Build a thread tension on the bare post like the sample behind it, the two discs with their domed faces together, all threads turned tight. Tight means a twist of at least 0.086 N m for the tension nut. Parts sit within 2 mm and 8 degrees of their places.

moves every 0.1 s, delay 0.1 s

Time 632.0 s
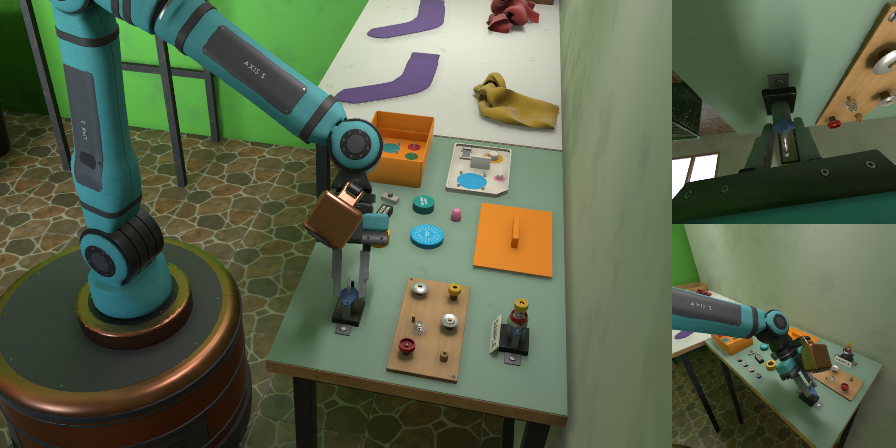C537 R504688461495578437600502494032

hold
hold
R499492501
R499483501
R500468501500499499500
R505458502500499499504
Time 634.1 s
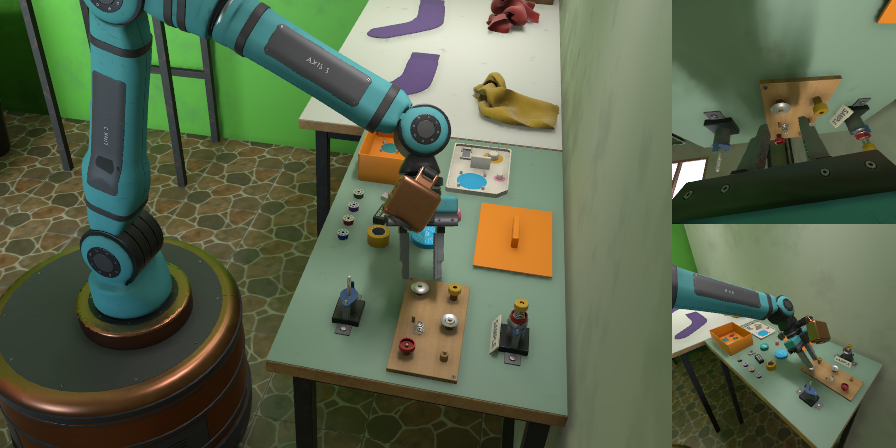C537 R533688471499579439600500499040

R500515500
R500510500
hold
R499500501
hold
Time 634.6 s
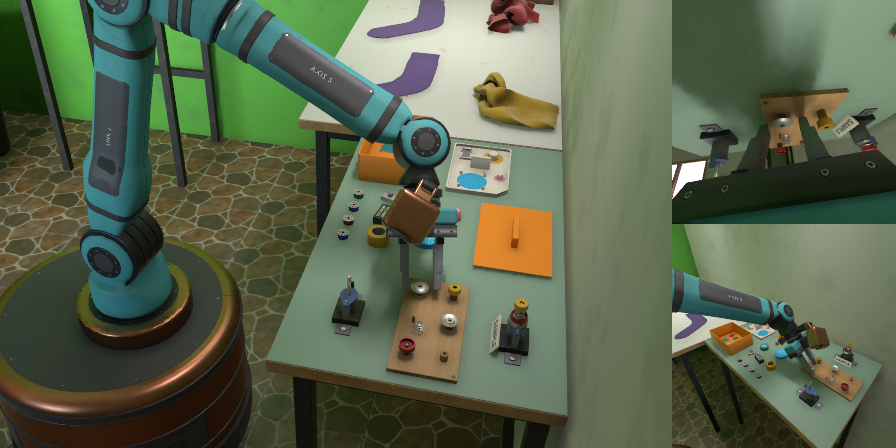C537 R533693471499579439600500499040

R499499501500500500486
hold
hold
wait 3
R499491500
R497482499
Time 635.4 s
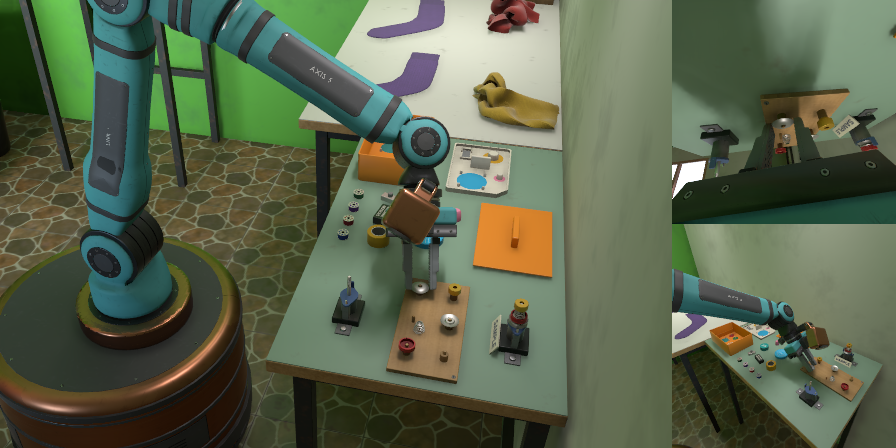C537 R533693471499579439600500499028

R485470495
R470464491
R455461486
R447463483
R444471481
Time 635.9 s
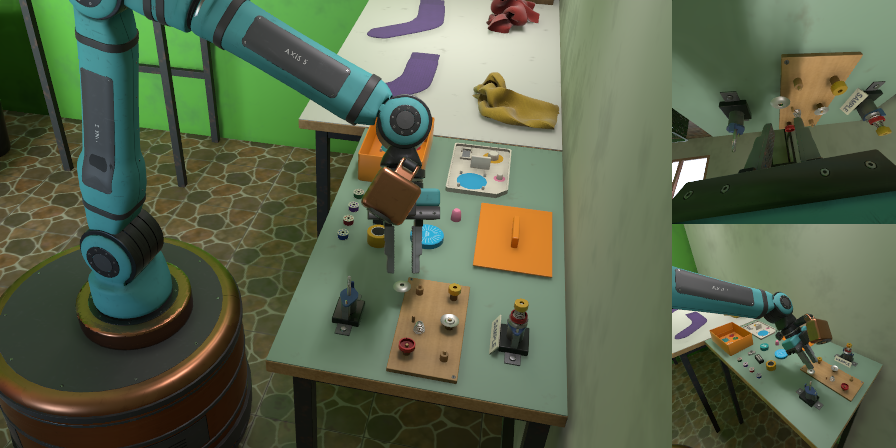C537 R523680467499579439600500499026

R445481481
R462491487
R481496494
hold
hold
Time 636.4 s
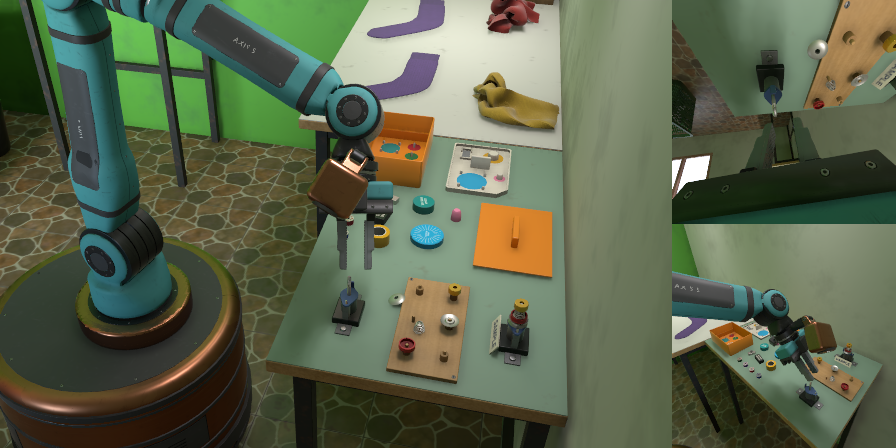C537 R506674461500579439600500499026

hold
R503499504503493500513
R508500507507485500500
R513500510511477501500
R516501511513473502500
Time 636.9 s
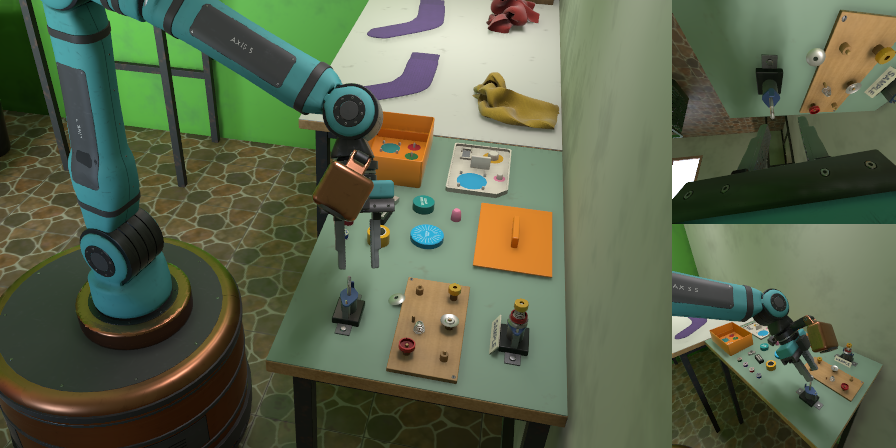C537 R508675463505582443600500509039

R517502511514471503500
R516503511514470504500
R513505511513470505500
R512506510513470506500
R510508509512470508500
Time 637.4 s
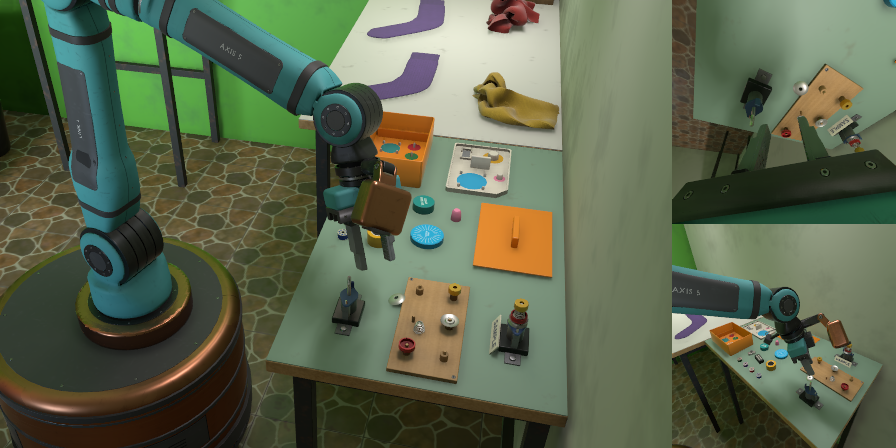C537 R515676467520592466586500550039

R509510507511471509500
R508512506510471510500
R506514506510471511500
R504516505509470512500
R503518504508470512500
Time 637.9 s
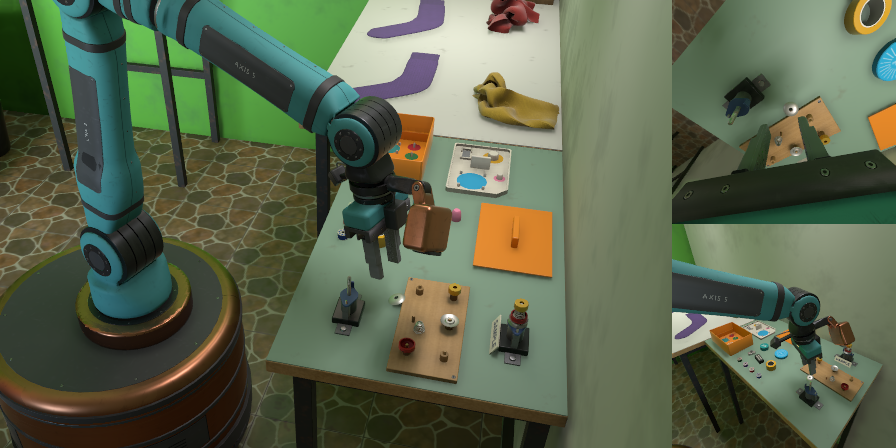C537 R519682470515598490557500582039

R502517502506473511500
R501515502504477510500
R500509501503485507500
hold
hold
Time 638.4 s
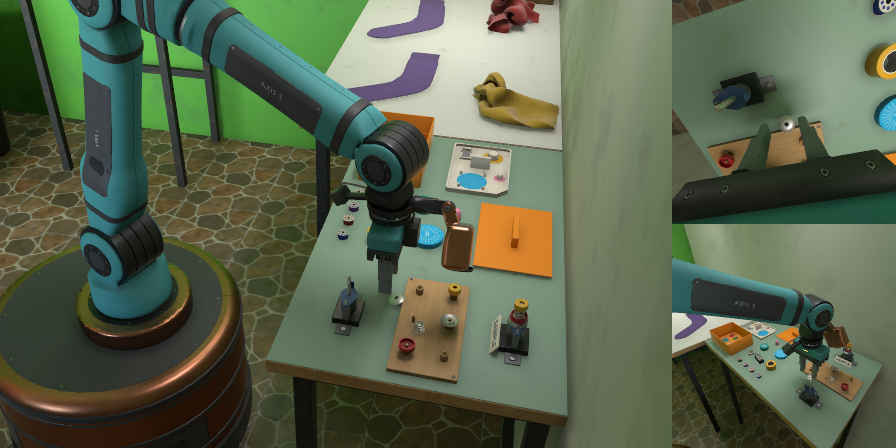C537 R520689470502600501525499597039

hold
hold
R501504501
R503511501
R506518501
R507521500
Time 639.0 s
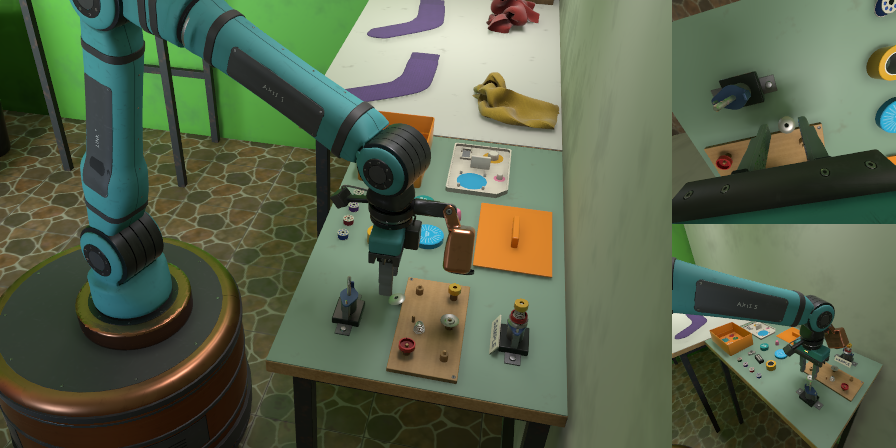C537 R520690470501600501525498597039

R507519500
R505515500
hold
R500502501
hold
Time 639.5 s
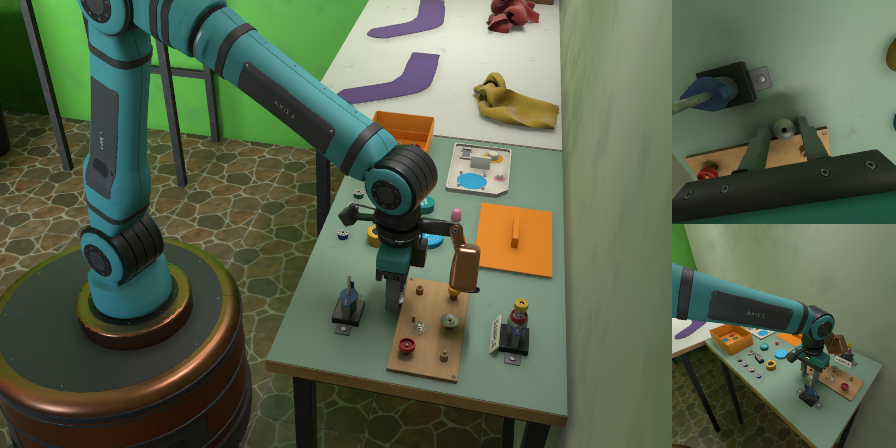C537 R523698470501600501525498597039

R500499501499500500487
hold
hold
hold
hold
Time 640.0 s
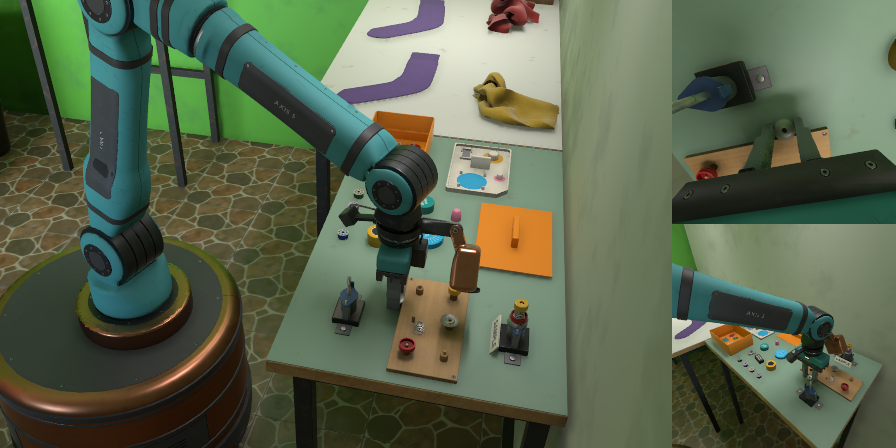C537 R523698470501600501525499597028

R499499501500500500497
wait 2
R498493501500503500500
R496486501501507501500
R493477501501515503500
R491473500502523505500
R489471498503529507500
R487471496504531507500
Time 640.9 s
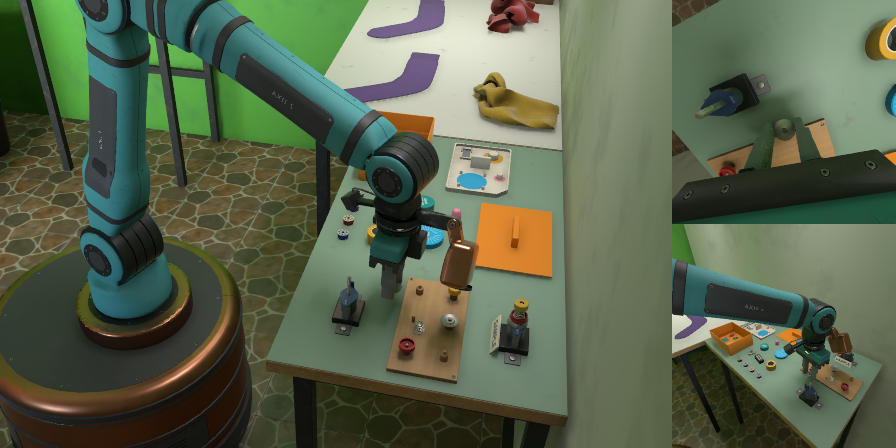C537 R521691470498600503543499590028

R485470495504532507500
R484470495504532506500
R483471495505532506500
R482474494506531505500
R481480493507531505500
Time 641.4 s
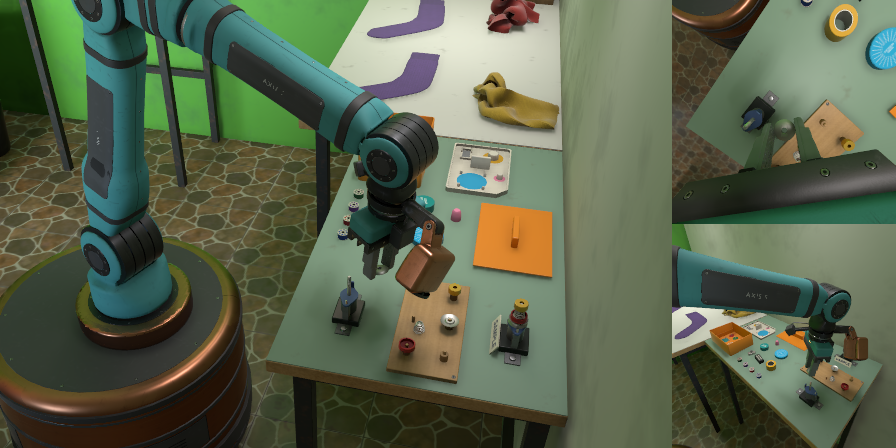C537 R515679468492599513580499560028

R480486493507531504500
R478493493507531503500
R478499493507530502500
R482505495507528502500
R488508496506524501500
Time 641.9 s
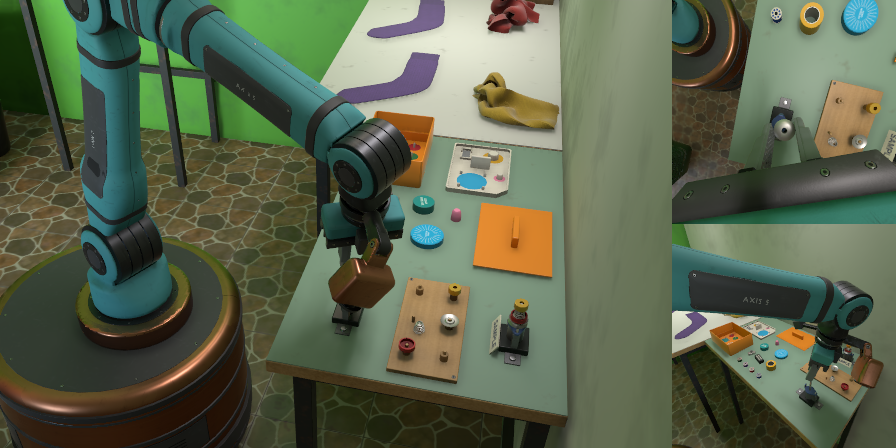C537 R506675464496596526599499517028

R494507499504515501500
hold
hold
hold
R500502501499500500500
R500505501
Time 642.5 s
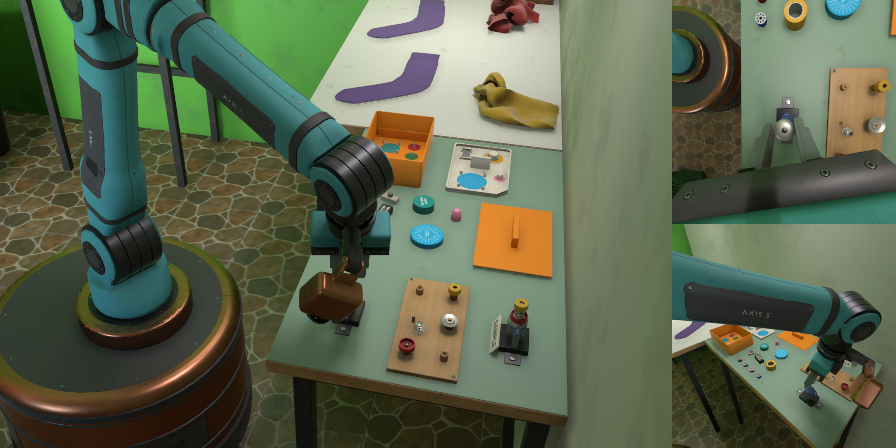C537 R504677463500595531600500500028

R500509501
R499513501
R499517501
R499520501
R499518501
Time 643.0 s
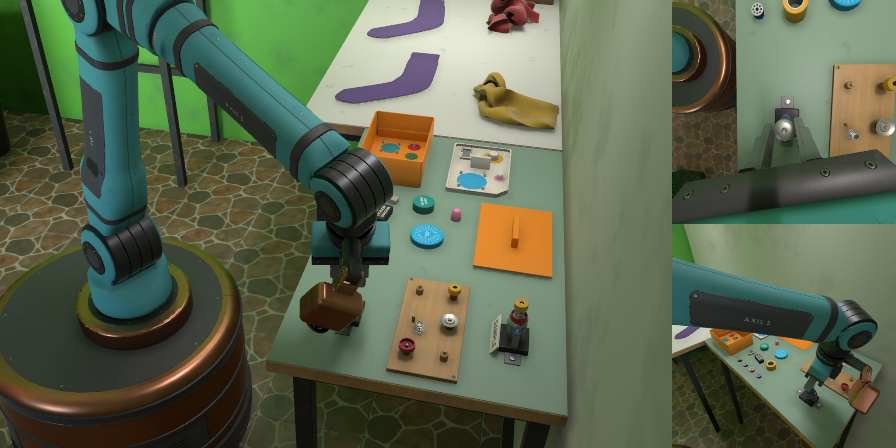C537 R504683463500595531600500500028

R499514501
R499507501
R500502501500500500508
R500501501
hold
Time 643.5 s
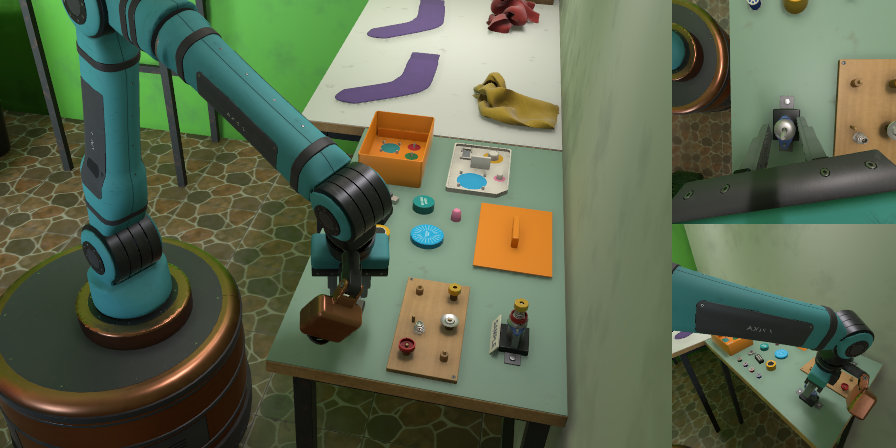C537 R504688463500595531600500499036

hold
hold
hold
hold
R499491501499500500500
R499482501497499500504
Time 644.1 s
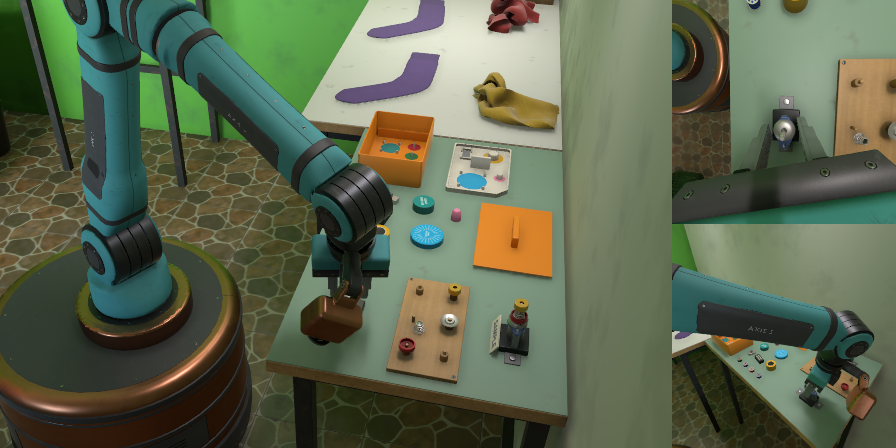C537 R504688463500595531600500500036

R502468500489495499500
R506461498480491499500
R518467495472488498500
R531479491470487497500
R544496487469487495500
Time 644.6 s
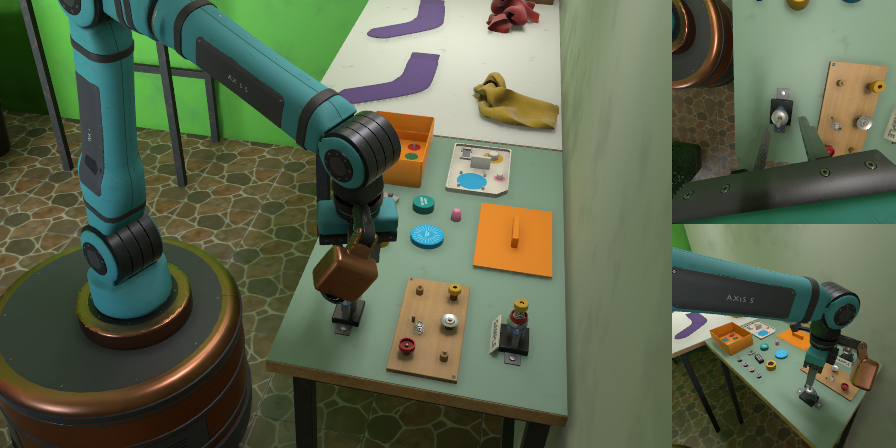C537 R508676462499600507600500510040

R551507485470487494500
R553515484470487493500
R553519485470487492500
R552521485470487490500
R549521487472487489500
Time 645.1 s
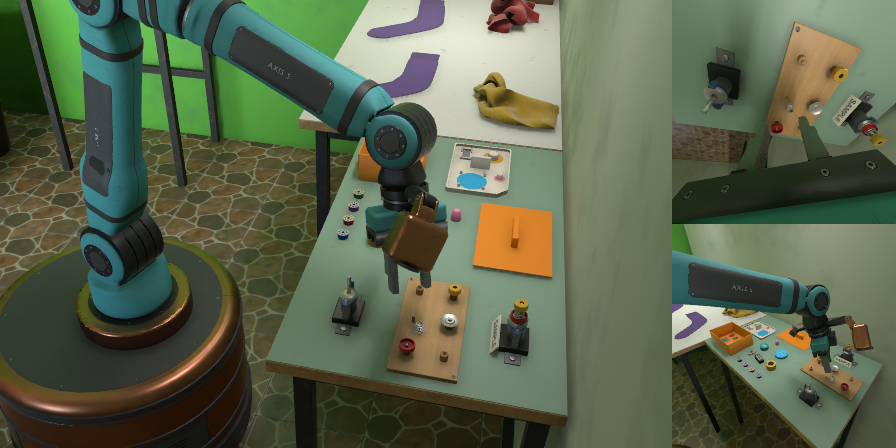C537 R529680455510593464596501529040

R540516490477489490500
R529512494484492493500
R516506497491495495500
hold
hold
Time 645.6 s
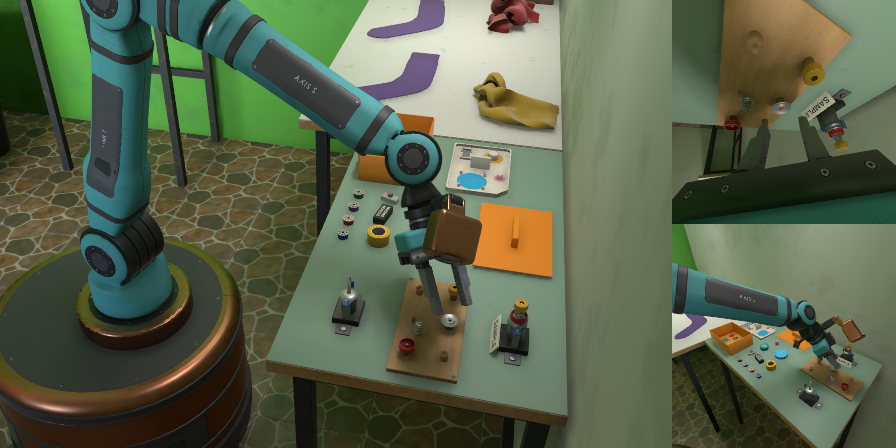C537 R544686451526578443591500541040

hold
hold
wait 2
R499505500
R499511500
R499516500
